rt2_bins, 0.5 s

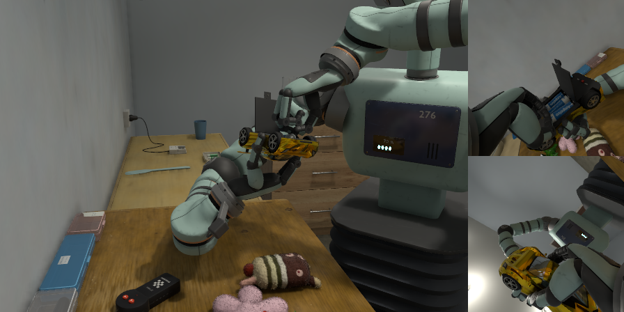R 459 -117 238, -8 29 95, -84 49 -22, 55, tips 11 4 104, 16 72 105, 1 72 105. L 450 -102 250, 16 -8 -98, -84 51 -17, 0, tips 14 -32 90, 16 -42 91, 6 -36 62. Camera 1019 190 397, -78 -56 -27, -58 81 0

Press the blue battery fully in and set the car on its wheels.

0 128 128 128 128 128 128 127 128 128 128 128 128 128 128 128 128 130 129 122 128 128 128 255 128 125 127 129 131 126 128 128 124
